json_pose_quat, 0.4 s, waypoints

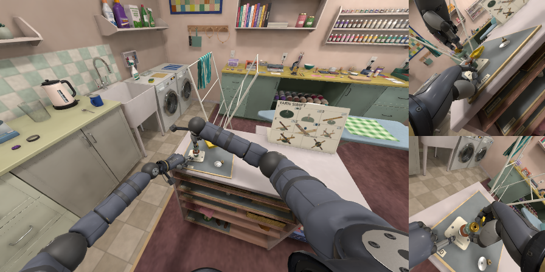R 666 -141 117, 0 1 -100, 96 -29 0, 19, tips 15 23 124, 15 71 125, 6 43 74, -9 40 65, -21 39 59. L 619 -57 3, 22 -32 -92, -54 75 -39, 0, tips 33 -78 95, 29 -110 121, 6 -40 64, -9 -37 59, -22 -37 54. Base. Head -17 40. Camera 129 -25 630, 73 -23 -64, -29 -96 0
{"right": {"position": [0.666, -0.141, 0.117], "rotation": [0.004, -0.802, -0.598, -0.005], "gripper": 0.019, "thumb": [0.015, 0.023, 0.124], "index": [0.015, 0.071, 0.125], "middle": [0.006, 0.043, 0.074], "ring": [-0.009, 0.040, 0.065], "little": [-0.021, 0.039, 0.059]}, "left": {"position": [0.619, -0.057, 0.003], "rotation": [0.057, -0.298, 0.933, -0.191], "gripper": 0.000, "thumb": [0.033, -0.078, 0.095], "index": [0.029, -0.110, 0.121], "middle": [0.006, -0.040, 0.064], "ring": [-0.009, -0.037, 0.059], "little": [-0.022, -0.037, 0.054]}, "base": [0.000, 0.000, 0.000], "head": [-0.298, 0.698]}

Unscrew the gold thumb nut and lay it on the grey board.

{"right": {"position": [0.668, -0.141, 0.115], "rotation": [0.004, -0.946, -0.323, 0.000], "gripper": 0.012, "thumb": [0.015, 0.027, 0.125], "index": [0.015, 0.066, 0.125], "little": [-0.021, 0.040, 0.058]}, "left": {"position": [0.617, -0.053, -0.010], "rotation": [0.053, -0.298, 0.938, -0.168], "thumb": [0.033, -0.079, 0.095], "index": [0.027, -0.090, 0.126], "little": [-0.022, -0.038, 0.054]}, "base": [0.000, 0.000, 0.001], "head": [-0.296, 0.698]}
